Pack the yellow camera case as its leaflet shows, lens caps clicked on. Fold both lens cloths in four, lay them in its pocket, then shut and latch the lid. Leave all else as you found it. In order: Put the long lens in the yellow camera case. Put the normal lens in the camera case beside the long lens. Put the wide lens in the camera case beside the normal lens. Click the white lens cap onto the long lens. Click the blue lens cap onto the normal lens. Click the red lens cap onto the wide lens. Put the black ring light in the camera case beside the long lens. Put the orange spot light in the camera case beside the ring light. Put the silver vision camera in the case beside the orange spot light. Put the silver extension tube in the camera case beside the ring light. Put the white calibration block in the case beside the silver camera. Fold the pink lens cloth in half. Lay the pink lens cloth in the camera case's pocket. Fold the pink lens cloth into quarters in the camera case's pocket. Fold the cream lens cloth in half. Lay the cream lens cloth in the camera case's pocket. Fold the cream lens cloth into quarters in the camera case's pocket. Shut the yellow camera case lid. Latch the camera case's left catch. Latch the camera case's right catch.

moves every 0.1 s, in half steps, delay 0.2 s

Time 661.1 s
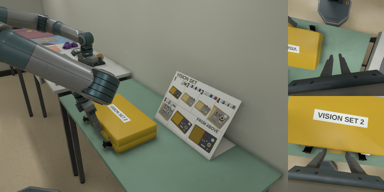C528 R446672488522597515557500418080e472578411 L423646565500600500418500557024e348564602

hold
hold
R495498497500500500507 L502498496
R480494488 L515498480
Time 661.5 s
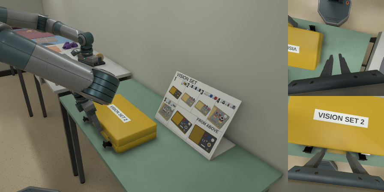C528 R445672489521597515558500418089e472578411 L423646565500600500418500557024e348564602

R464492481500500500496 L531498462
R452492482 L546498442499500498500
R450492492500500500496 L556500429498500494500
R454494507 L559502421495500491500
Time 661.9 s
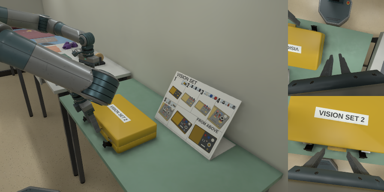C528 R442671487521597515557500418092e472578410 L426646562500600499418500557024e350564601

R457496520498500501496 L560504418494500489500
R460496527 L558506416493500488500
R460498533500500500496 L558506416493502488500
R462498533500500500500 L558506416491502486500
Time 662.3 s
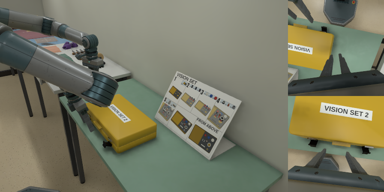C528 R435671489521597514557500418084e471582415 L437647548504600497418505557024e361568593

R462498533500500500496 L558506416491500486497
R465496533 L558506416493500485500
R465498533500500500496 L558506416493500485500
R464500535 L558508416494500487500e544520449
